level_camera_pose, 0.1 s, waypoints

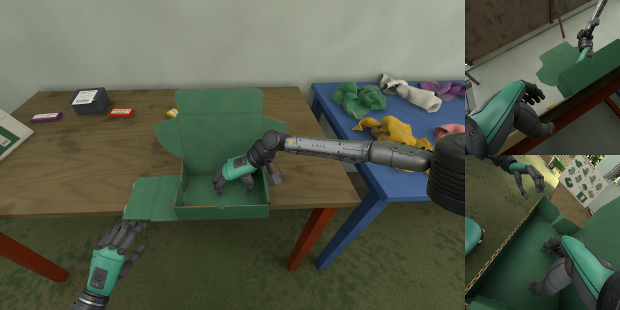R 7 539 384, -1 100 1, -100 -1 0, 70, tips 15 4 124, 21 90 125, 4 90 125, -12 90 121, -28 92 108. L -241 546 241, 26 42 87, -12 91 -41, 55, tips 15 -12 124, 21 -82 125, 4 -82 125, -13 -83 122, -27 -84 109. Base. Head -2 40. Camera 1336, 0 71 71, 100 0 0
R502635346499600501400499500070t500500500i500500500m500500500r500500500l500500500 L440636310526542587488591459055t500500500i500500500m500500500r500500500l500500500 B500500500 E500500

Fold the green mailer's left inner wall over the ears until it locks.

R502638346500600500400500500055t501506501m498503501l500501500 L441651313525529592493596472055t500501500l500499500 B500500501
